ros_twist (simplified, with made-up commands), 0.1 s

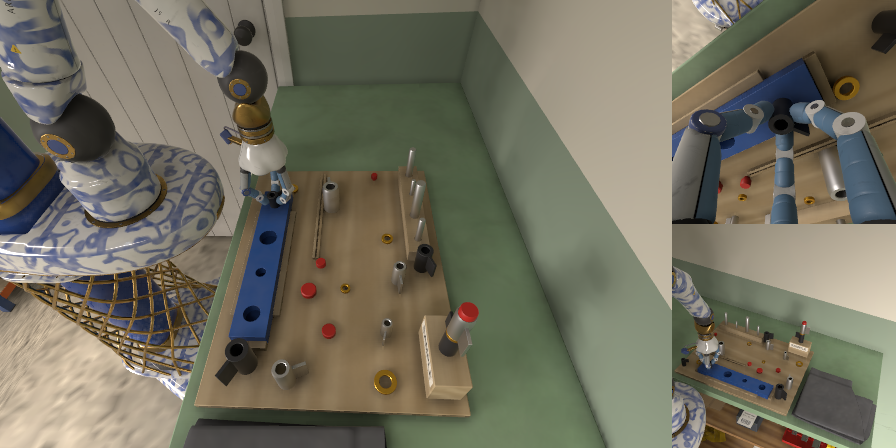R 359 24 912, 0 0 -100, 87 49 0, 16, tips 0 -19 146, 13 7 146, -13 8 147. Base. Camera 532 -466 1402, -6 64 -76, 100 4 -4

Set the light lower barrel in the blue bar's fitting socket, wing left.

twist: {linear: {x: 0.000, y: -0.003, z: 0.007}, angular: {x: 0.00, y: 0.00, z: 0.00}}
gripper: {position: 0.002}
thumb: {thumb_x: 0.000, thumb_y: 0.000, thumb_z: 0.000}
index: {index_x: 0.000, index_y: 0.000, index_z: 0.000}
middle: {middle_x: 0.000, middle_y: 0.000, middle_z: 0.000}
cmd_vel: {linear: {x: 0.000, y: 0.000}, angular: {z: 0.00}}
